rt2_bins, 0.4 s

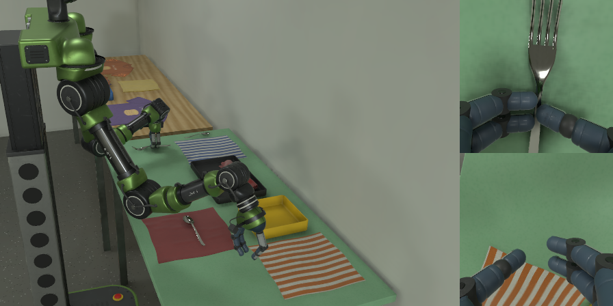R 488 -630 145, -1 0 -100, -53 85 0, 22, tips 0 -20 145, 12 19 147, -12 19 147. L 401 469 5, -9 -1 -100, -6 100 0, 0, tips 0 9 128, 12 -8 130, -12 -8 130. Base. Camera 43 -1715 1014, 30 86 -43, 95 -31 3

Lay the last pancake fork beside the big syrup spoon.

0 128 128 128 128 128 128 211 128 128 128 128 128 128 128 128 128 128 128 129 128 128 128 255 128 126 127 128 130 128 128 129 127 128 128 128
